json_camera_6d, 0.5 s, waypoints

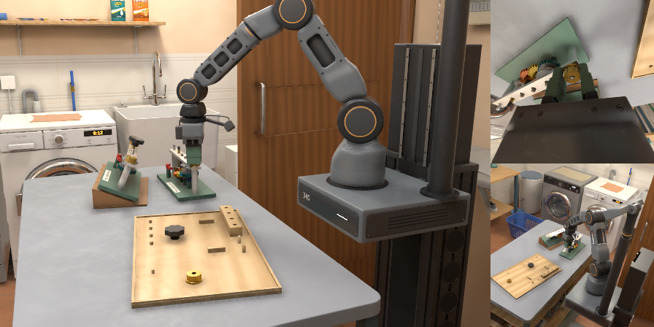R -141 -14 1397, 0 97 24, 3 24 -97, 26. Base. Camera 439, 0 -97 -24
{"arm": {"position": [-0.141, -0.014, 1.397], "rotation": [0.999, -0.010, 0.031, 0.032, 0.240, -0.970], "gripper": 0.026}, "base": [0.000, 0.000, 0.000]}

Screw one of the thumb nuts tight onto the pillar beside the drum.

{"arm": {"position": [-0.141, -0.015, 1.396], "rotation": [0.998, -0.017, 0.066, 0.068, 0.240, -0.968], "gripper": 0.037}, "base": [0.000, 0.000, 0.000]}
